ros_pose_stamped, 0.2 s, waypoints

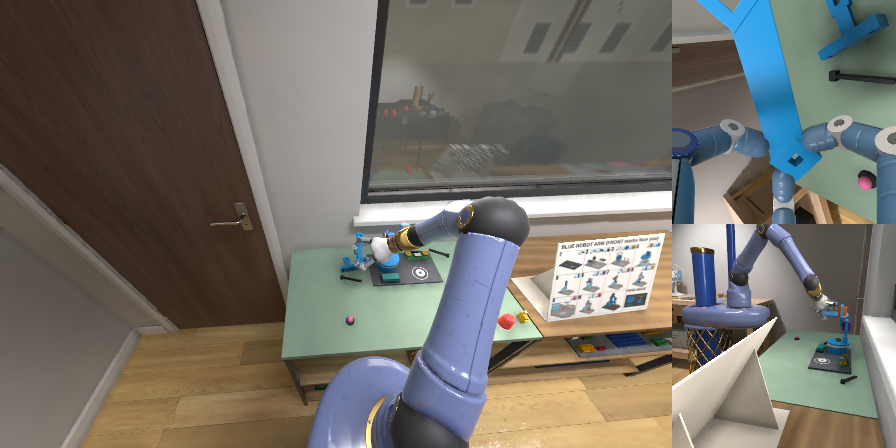R 555 24 971, 23 71 -67, -72 -33 -61, 27, tips 0 -20 131, 22 11 132, -17 10 130. Base. Camera 24 144 1623, 75 -6 -66, -8 -100 0
pose: {position: {x: 0.5555, y: 0.0243, z: 0.9709}, orientation: {x: -0.814, y: 0.412, z: 0.063, w: 0.404}}
gripper: {position: 0.0270}
thumb: {thumb_x: 0.0000, thumb_y: -0.0204, thumb_z: 0.1307}
index: {index_x: 0.0219, index_y: 0.0107, index_z: 0.1321}
middle: {middle_x: -0.0171, middle_y: 0.0097, middle_z: 0.1303}
base: {forward: 0.0000, left: 0.0000, turn_left: 0.000}

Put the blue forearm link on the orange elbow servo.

pose: {position: {x: 0.5384, y: -0.0186, z: 1.0036}, orientation: {x: -0.697, y: 0.556, z: 0.061, w: 0.448}}
gripper: {position: 0.0120}
thumb: {thumb_x: 0.0000, thumb_y: -0.0164, thumb_z: 0.1290}
index: {index_x: 0.0068, index_y: 0.0034, index_z: 0.1228}
middle: {middle_x: -0.0063, middle_y: 0.0101, middle_z: 0.1261}
base: {forward: -0.0001, left: 0.0002, turn_left: 0.000}
